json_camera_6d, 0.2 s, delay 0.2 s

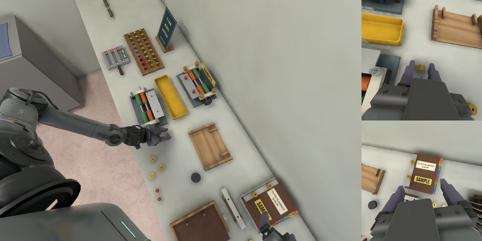R 338 373 607, 38 -10 92, 75 62 -24, 94. L -74 72 903, 66 2 75, 36 87 -34, 37. Base. Head 42 69. Camera 902, 0 -36 -93
{"right": {"position": [0.338, 0.373, 0.607], "rotation": [0.543, -0.780, -0.311, 0.748, 0.617, -0.242], "gripper": 0.094}, "left": {"position": [-0.074, 0.072, 0.903], "rotation": [0.664, -0.490, -0.565, 0.356, 0.871, -0.337], "gripper": 0.037}, "base": [0.000, 0.000, 0.000], "head": [0.725, 1.200]}

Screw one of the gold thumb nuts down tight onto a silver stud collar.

{"right": {"position": [0.337, 0.373, 0.607], "rotation": [0.543, -0.780, -0.311, 0.748, 0.617, -0.242], "gripper": 0.094}, "left": {"position": [-0.073, 0.076, 0.913], "rotation": [0.658, -0.492, -0.570, 0.356, 0.871, -0.339], "gripper": 0.037}, "base": [0.000, 0.000, 0.000], "head": [0.724, 1.200]}
